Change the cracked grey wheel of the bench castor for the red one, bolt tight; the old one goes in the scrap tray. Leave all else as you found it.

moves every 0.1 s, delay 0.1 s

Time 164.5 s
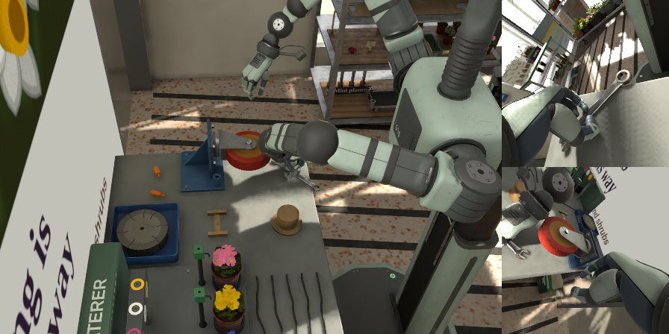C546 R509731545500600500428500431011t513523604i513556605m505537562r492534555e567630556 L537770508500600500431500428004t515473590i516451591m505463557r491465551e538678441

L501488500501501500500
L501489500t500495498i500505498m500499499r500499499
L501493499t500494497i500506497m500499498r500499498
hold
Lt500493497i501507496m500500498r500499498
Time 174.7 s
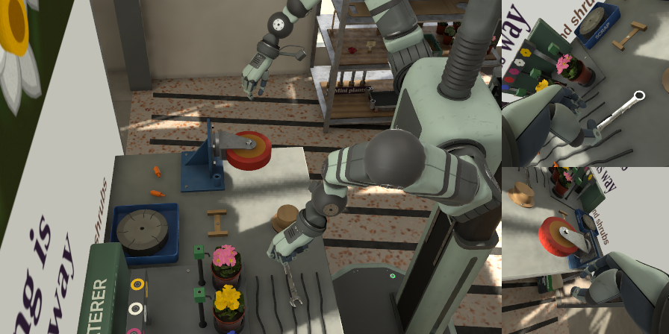C546 R509731545500600500428500431011t513523604i513556605m505537562r492534555e567630556 L528747422517598505594483528015t514480590i514441592m505463562r491466555e558639392

done
